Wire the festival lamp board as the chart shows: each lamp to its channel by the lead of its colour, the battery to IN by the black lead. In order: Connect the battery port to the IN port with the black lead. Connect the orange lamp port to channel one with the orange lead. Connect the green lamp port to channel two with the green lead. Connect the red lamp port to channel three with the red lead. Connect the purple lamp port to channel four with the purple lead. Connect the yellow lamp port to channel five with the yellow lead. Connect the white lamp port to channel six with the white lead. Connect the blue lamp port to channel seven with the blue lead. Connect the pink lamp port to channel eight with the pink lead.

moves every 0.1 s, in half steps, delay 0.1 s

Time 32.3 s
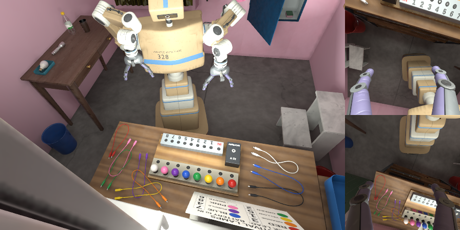C553 R433684455500600500600500504126t500426646i500574647e400618502 L538700440500600500400500496126t500575646i500426647e558629493

R499498502 L499498504
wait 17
R499498504500498500500t500501500i500499500 L499498502500498500500t500499500i500501500
R500502500499492504500t500512500i500488500 L495496503500492500500t500488500i500512500
R499510496499482510500 L487494503501482502500e484498500
R499518489499466520500t500511499i500489499 L474492503503466505500t500489500i500511500e475494502
R500526485499450529500t500507499i500490499e570498502 L466488503505452505500t500493500i500510500e472498497
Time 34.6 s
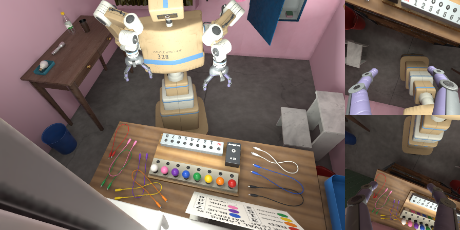C553 R433686454495600500599505513109t500437646i500563647e402618502 L536699440499600501401499487110t500564646i500437647e556629493

R499528481499438535500t500506500i500489500e579500507 L458486503505440505500t500494500i500511500e471502492
R499530479498432537500t500505500i500488500e576506504 L452486502506432508500t500495500i500511500e471504492
R497524479498432537500t500506500i500488499e564512501 L454488502506434508500t500494500i500511500e477506492
R499520479498432537500t500507500i500488495e551514497 L458488503504442507500t500493499i500511496e483506493
R500514477498430539500t500508500i500488489e544510499 L468488504503456505500t500493499i500511492e489504495
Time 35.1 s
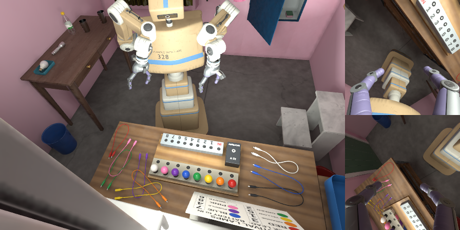C553 R431693448467594489571532562083t500446646i500546646e419618503 L525696440492600503422496438086t500554646i500452647e550628493

R502508478496432536500t500508500i500487485e532508498 L481492503503472505500t500492500i500512487e491502495
R504502478496432536500t500508497i500489489e524506502 L491496504501486502500t500492497i500512487
R504498478498430537500t500508494i500489494e514504502 Lt500492495i500511491
R504492478498430537500t500508490i500490498e509500506 Lt500492491i500510495
R506490477498430537500t500512487i500488499e499498502 Lt500489488i500509498
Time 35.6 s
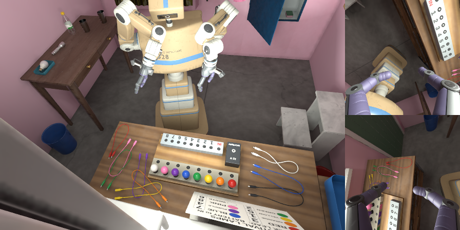C553 R432694441453580463509546588052t500459642i500528631e427620504 L521695440489599503434495425054t500541642i500471631e549629493

R507490475498430537500t500511490i500495500e492498500 Lt500489489i500511500
R509490475496432536500t500509494i500495500e487494503 Lt500491493i500505500
R511492476496430536500t500506498i500497500e477496494 Lt500494497i500505500
R513494476497432534500t500505500e468496489 Lt500495499i500503500
R513498476499432535500t500505500i500498500e462498486 Lt500495500
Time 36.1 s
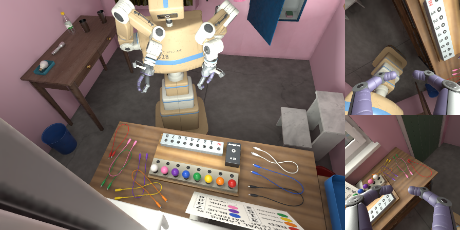C553 R435692433461565434443539572028t500473630i500518631e424618505 L521695440489599503434495425030t500527630i500481630e549628493

R513502475498430537500t500507500e453504475 Lt500492500
R515506473496430536500e444508469 Lt500495500
R515508473497430534500t500504500e431518457 Lt500496500
R515510475497434534500t500500499i500497499e425522457 Lt500501500i500501500
R512510478498442531500t500503497i500491496e423530457 Lt500498499i500506498
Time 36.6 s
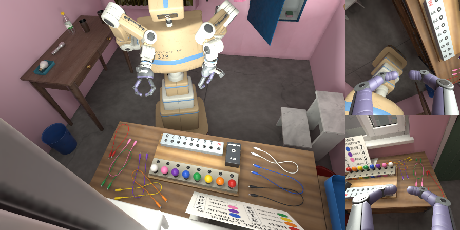C553 R440694425491556417402511518019t500481630i500517631e408621497 L521695440489599503434495425020t500520630i500483631e549628493

R509508484498458522500t500501499i500497499e434532462 Lt500498500i500500501
R506504491499472512500t500502501i500502501e453524473 Lt500496499i500505498
R503500497498486506500i500505502e477514486 Lt500499501i500497501
hold
hold
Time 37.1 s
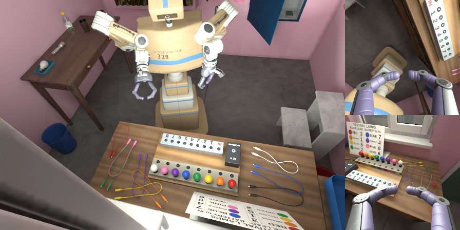C553 R442695422504554416400500496016t500483630i500516630e398625492 L521695440489599503434495425016t500517630i500485630e549628493

hold
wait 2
R501496504 L501496504
R500496506 L500496506
hold
hold
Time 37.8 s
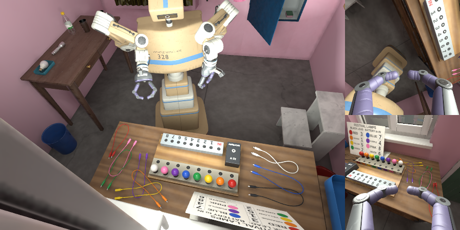C553 R442695423504554416400500496017t500483630i500516630e398625492 L521695441489599503434495425018t500518630i500483631e549628493

R499496502
hold
R501502502e495514488 L499502502
R501514502e487540472 L499516502e497518497
R499534502e480570459 L499534502e499532498
R500548500e481586456 L501548502e503544497
R499556502e487590455 L501556502e506550493
